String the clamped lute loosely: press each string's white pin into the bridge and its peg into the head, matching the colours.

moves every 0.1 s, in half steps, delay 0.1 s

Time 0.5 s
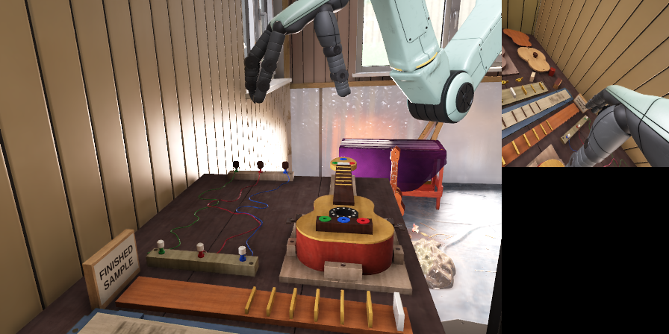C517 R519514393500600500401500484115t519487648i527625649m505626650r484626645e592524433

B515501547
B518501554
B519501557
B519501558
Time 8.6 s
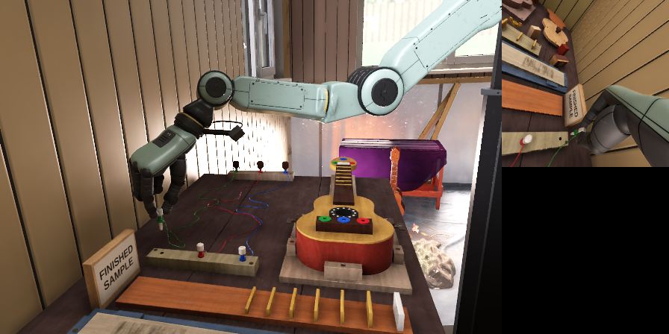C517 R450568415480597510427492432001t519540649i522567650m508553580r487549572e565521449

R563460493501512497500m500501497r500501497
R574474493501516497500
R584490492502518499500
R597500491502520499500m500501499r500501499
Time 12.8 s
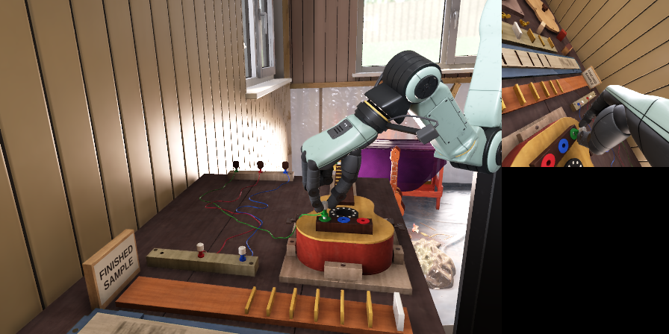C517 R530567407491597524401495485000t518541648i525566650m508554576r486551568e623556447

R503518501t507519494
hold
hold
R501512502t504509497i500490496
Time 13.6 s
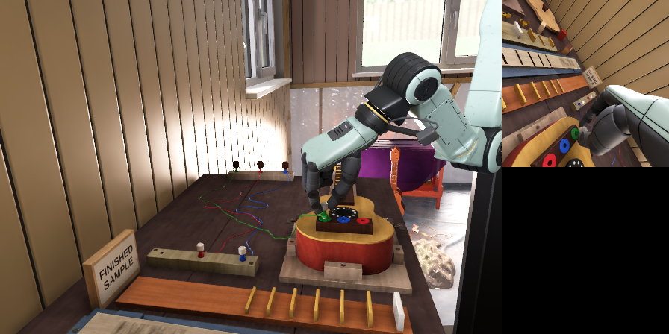C517 R530568407492597524401495485002t516540648i524568651m508554576r486551568e623556447

R503500501i500500499
R502484499t501495500i500505500m500500501r500500501
R502468499t502491500i498511500m500499506r500498505
R508468503493498503500t503493501i497511500m500500507r500499506
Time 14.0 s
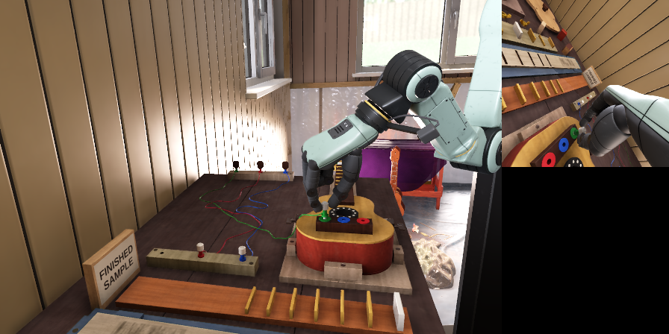C517 R531566407492597524401496485006t516537648i524571650m508554577r486551568e623556447

R516480506484498508500t502497501i497506500m500500507r500499506
R520492511480500509500i498501500m500500506r500499506
R520498511478500510500t501502500m500500503r500499505
R517502508482498508500m500500503r500499504
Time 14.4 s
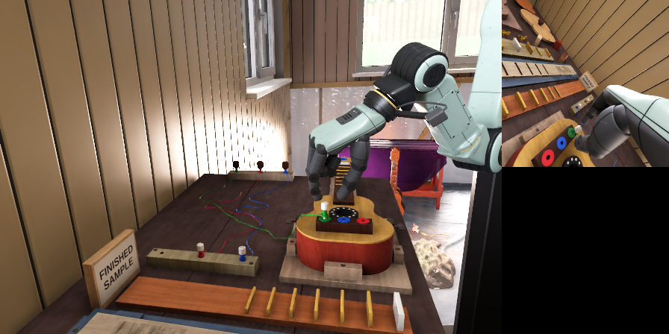C517 R534562408486598513402488485015t519533649i521580650m508554586r487549576e627557450

R513502505487498506500m500500502
R507500501493500503500
Rm500499502r500500501
R500500500
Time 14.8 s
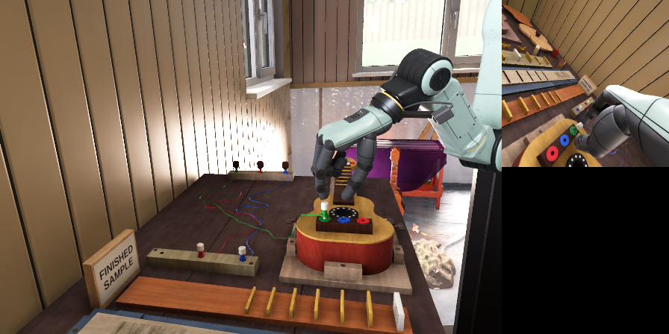C517 R536562408482598504403483485014t519534649i521579650m508554588r487549579e634558456

hold
R500502500m500500501
R498506501
R499512503
R501512502
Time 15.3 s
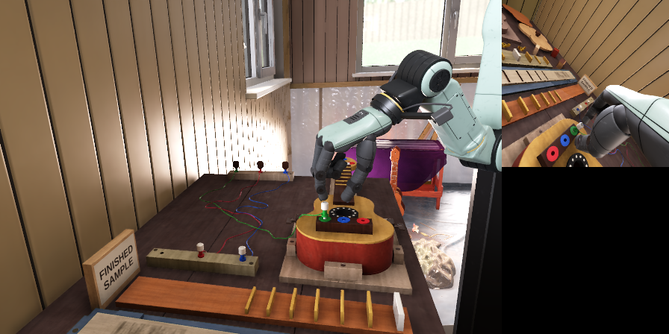C517 R536563408482598504403483485013t519534649i521579650m508553589r487549580e634558456

R502510499
R502514499
R504522500
R505524502i500498500
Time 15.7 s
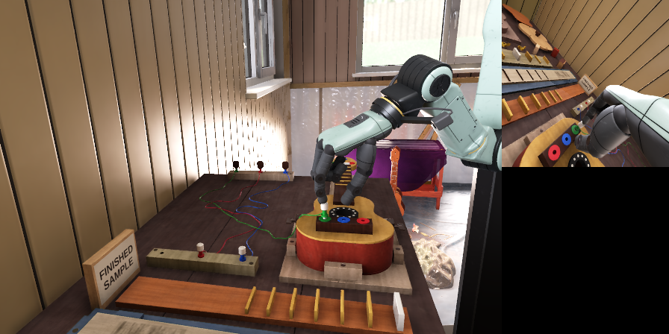C517 R536565408481598504403482486014t519534649i520581650m508553590r487549580e635558457

R504524500i500496500
R503522501i500494499
Ri501493499
Ri501492499
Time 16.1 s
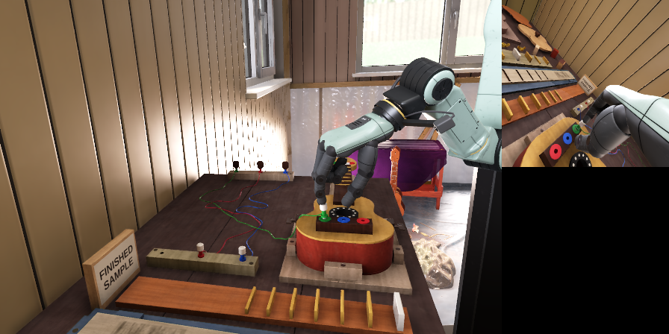C517 R536565408479598504403480486015t519534649i520583650m508553590r487549580e636559458

Ri501492499
Ri501491499
R506520499i501491499
R509522500i501491499
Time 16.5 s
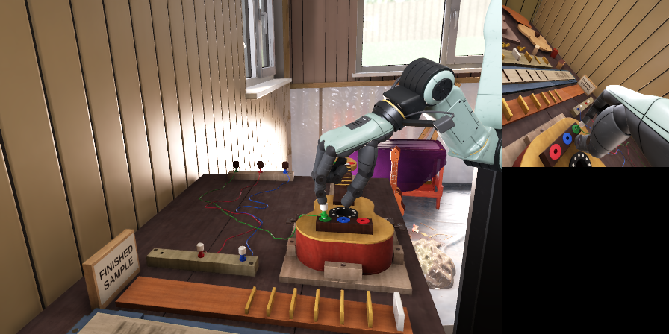C517 R536565408479598504403480486014t519534649i520581650m508553590r487549580e637559458

R507524501i501491499
R505520502
R505522502i501491498
R505524502
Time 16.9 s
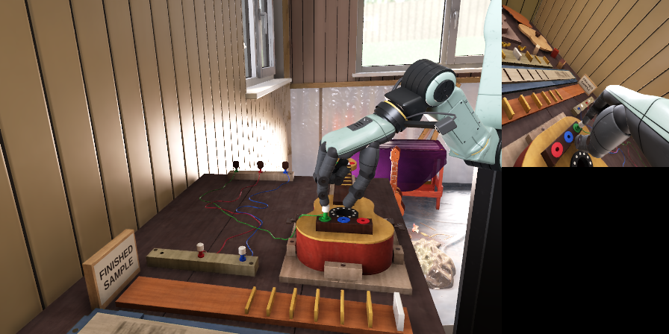C517 R537566408479598504403480486014t519534649i520581651m508553590r487549580e637559459

Ri501490498
Ri501489498
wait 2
R504510500t500498500i501490497
R500494500
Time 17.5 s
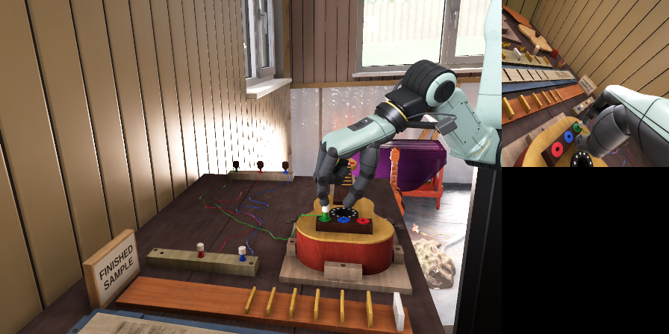C517 R537566408479598503403480486014t519534649i520581651m508553590r487549580e638559459

R479478498504500494500i502489497
R452466496506500495500
R422476492508500494500i499501501
R399494491509500496500i498507502
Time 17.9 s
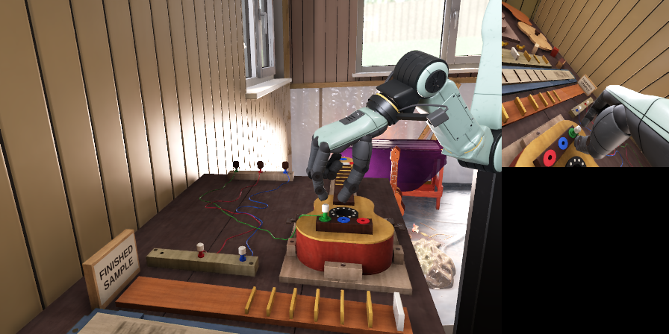C517 R532562408482598506403483485011t519532649i522571648m508553590r487549580e630558454

R389504489509502496500i498508502
R391506488509502496500i499506501
R397512490510500498500
R404522491510500498500
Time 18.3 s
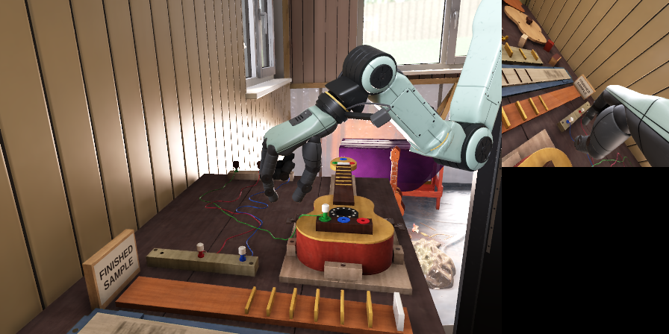C517 R509562407487598513402489485015t519532649i520579650m508553590r487549580e610552444

R422542492506500499500
R445562495504500500500
R470574496
R488572499
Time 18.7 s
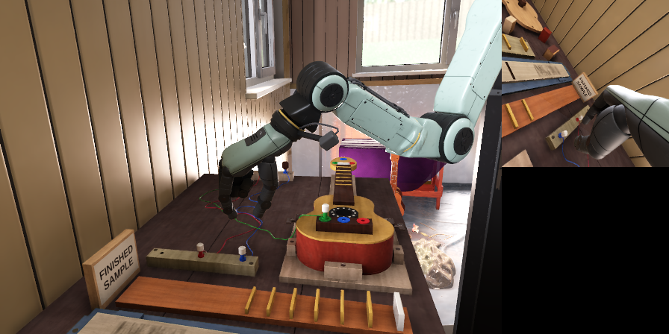C517 R492571406490598519401493485015t519532649i520580650m508553590r487549580e599546440

R500558500
R502540499
R501520497
R502508499
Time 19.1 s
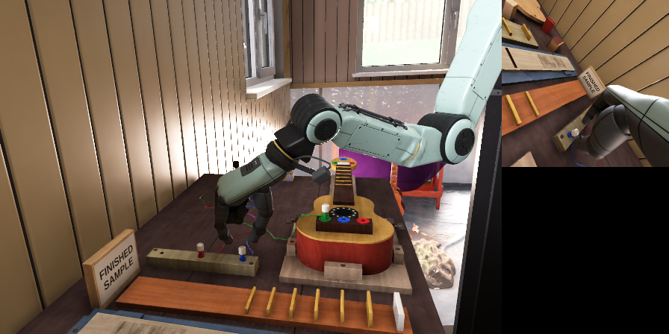C517 R490583406489598519402492484015t519532649i520580650m508553590r487549580e600547441

hold
hold
R500502500
hold
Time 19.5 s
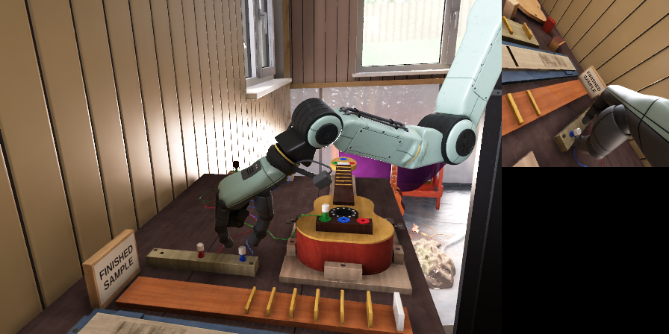C517 R491584406489598519402492484015t519532649i520580650m508553590r487549580e601548441

hold
hold
R500506500t500504500i500496500
R500512500t500506500i501494500
R503516501
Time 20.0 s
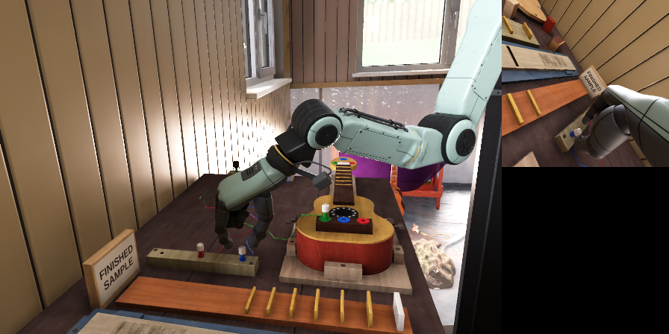C517 R490585406489598519402492484014t519533649i520579650m508553590r487549580e601548441

R503516501t500505500i501494500
R500512500t500504500i500495500
Rt500504500i500495500
Rt500504500i501494500
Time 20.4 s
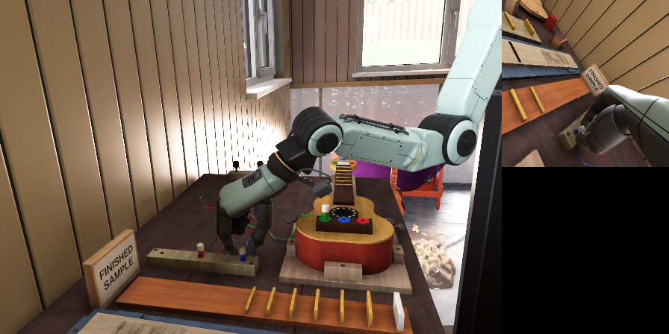C517 R491588406489598519402492484004t519539649i521572650m508553590r487549580e602548442

R500500500t500501500i500498500
Rt501505498i501494498m500500499r500500499
R500500500t501509497i501491496m500499496r500500496
R500488500t501512496i502489496
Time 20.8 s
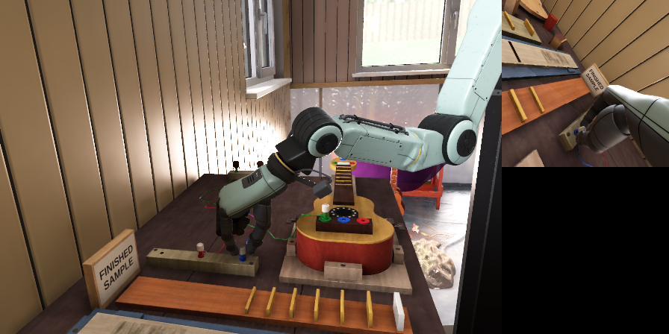C517 R491588406489598519402492484002t519540649i521569651m508553590r487549580e602548442

R500472500m500500496r500500496
R500456500t502512497m500500496r500500497
R500442500m500500496r500500497
R502424499t502511497m500500496r500500497
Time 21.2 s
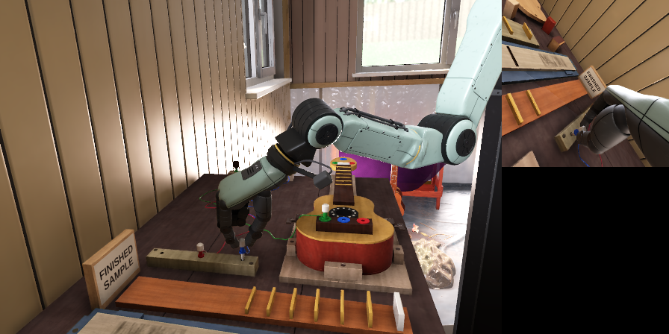C517 R491582406489598519402492484000t519542648i522568650m508553585r487549575e601548441

R506408499m500500496r500501497
R526406499
R551416501m500500496r500501497
R575440501
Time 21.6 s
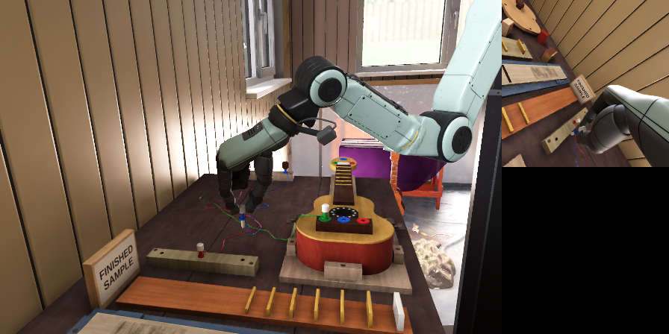C517 R493564406489598519402491484000t519542648i522569650m508553580r487550571e598546439

R595466500m500501497r500501497
R605486503
R606498502501502497500
R606502502
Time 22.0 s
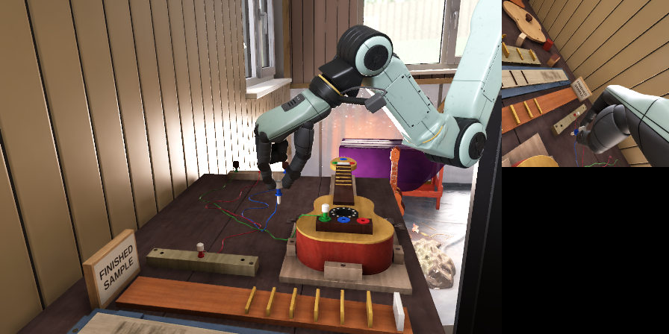C517 R512555405488598519402491484000t519542648i522569650m508553576r487551568e608550441

R604506501
R591516502
R574528503
R543534502
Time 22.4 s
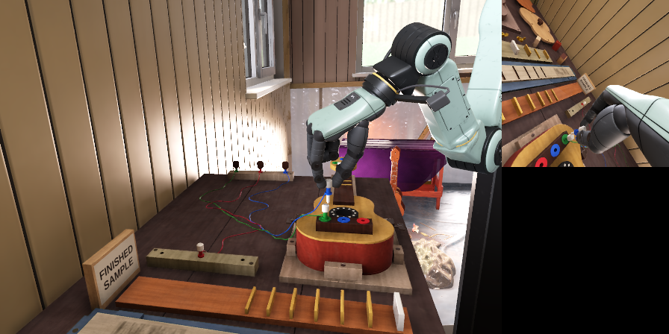C517 R534556405488598519402491485000t519542648i522569650m508554576r487551568e622555446

R515532500
R501520497
R499508498
hold
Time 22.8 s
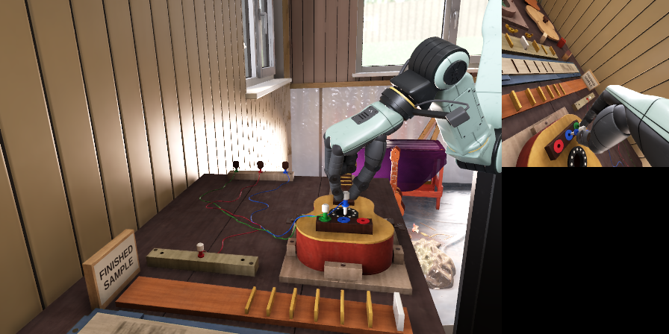C517 R540562405489598519401492485000t519542648i522569650m508554576r487551568e628557449

R501500502
hold
hold
hold
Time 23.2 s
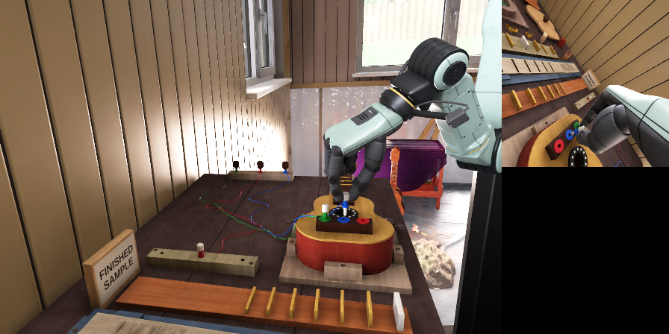C517 R540562405489598519401492485000t519542648i522569650m508554576r487551568e628557449

R498506501
R499510503
R499514503
R498514501
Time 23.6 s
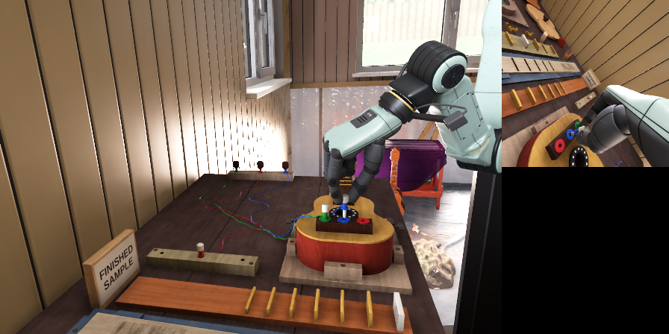C517 R539564406489598519401492485000t519542648i522569650m508554576r487551568e628557450

R498510501
hold
hold
R500504500t503513496i502487496r500501500
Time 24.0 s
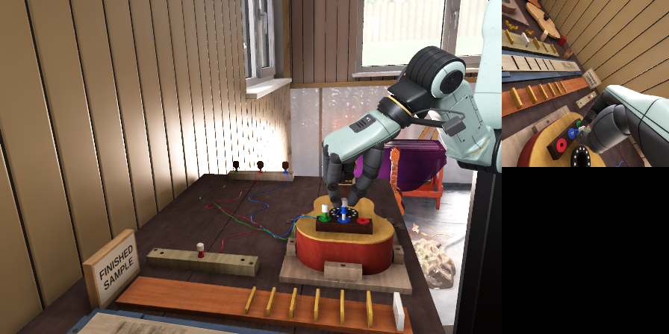C517 R539565406489598519401492485000t519542648i522569650m508554576r487551568e629557451

R500508500t504519494i503482493
R500510500t504519493i503481492
R500512500t504520493i503480492
hold
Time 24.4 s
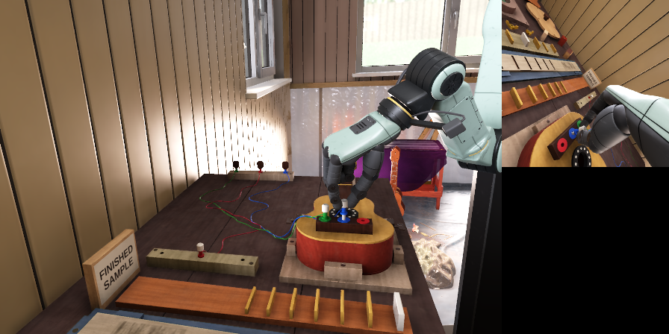C517 R539566406489598519401492485000t519542648i522568650m508554576r487552568e629557451

R500510500
hold
hold
hold
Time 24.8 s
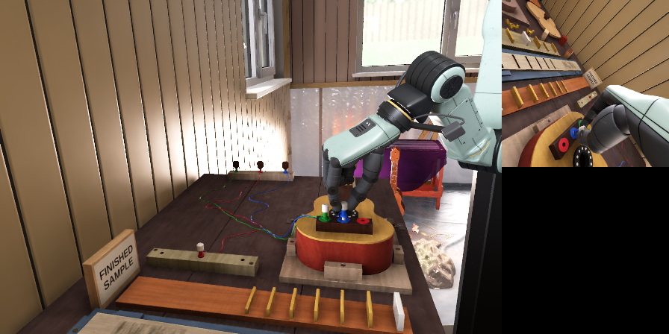C517 R539567406489598519401492485000t520542648i522568650m508554576r487552568e630558451

R500504500t502510497i502490497
Rt499500500i500499500
Rt500499500i500501500
hold
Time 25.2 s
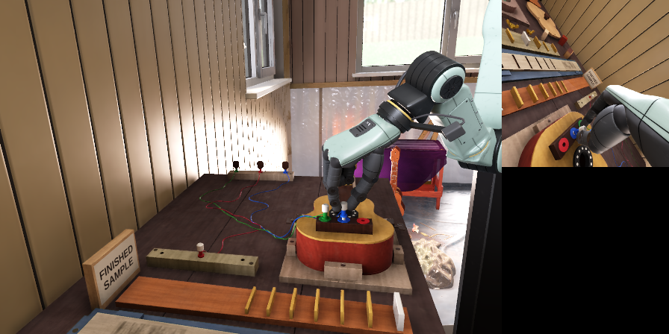C517 R539567406489598519401492485001t519541648i522569650m508554576r487552568e630557451

Rt501499500i500501500
R500500500
R502488499t501495500i499505500m500500501r500500501
R502478499t501492500i499509499m500498504r500498505
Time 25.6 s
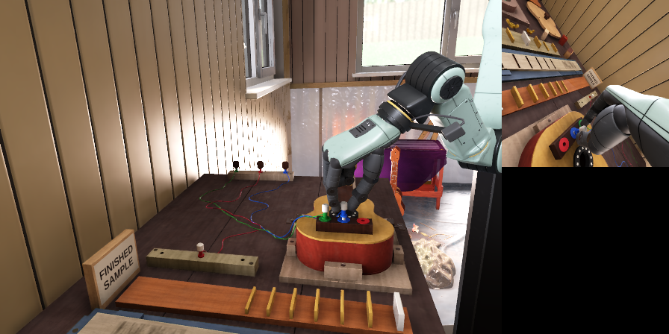C517 R539567406490598519401492485003t519540648i521571650m508554576r487552568e630558451

R507474501495500503500t500494500m500499509r500497508
R513480505489498505500i499504500m500499508r500497508
R519490509485498507500m500500503r500499506
R521498508484498508500m500500503r500500504
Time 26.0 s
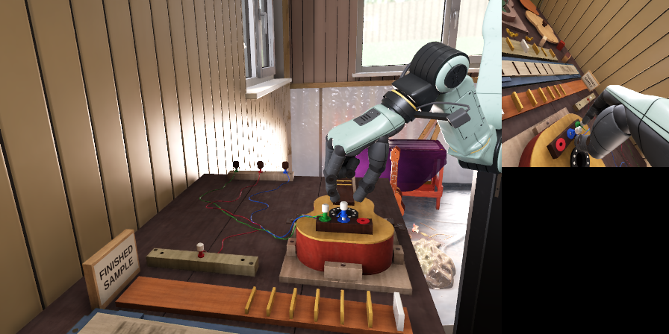C517 R541563406487598514402489485013t520533648i520579650m508552584r487548576e631558452

R518500505485500507500
R512502503489500505500m500499504r500500502
R505502502m500500503
hold
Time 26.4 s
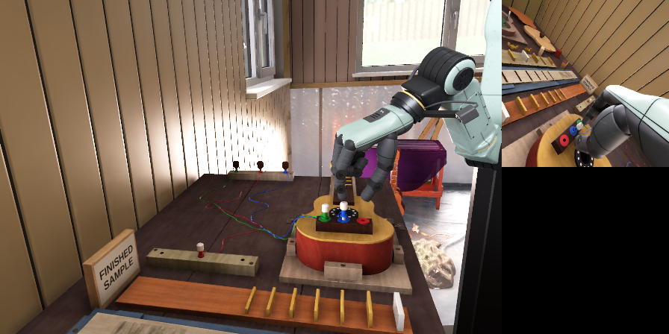C517 R545563406482598504403483485013t520533648i520579650m508551587r487548579e638559458

Rm499501502
R500500500
hold
R499504503
R499510503
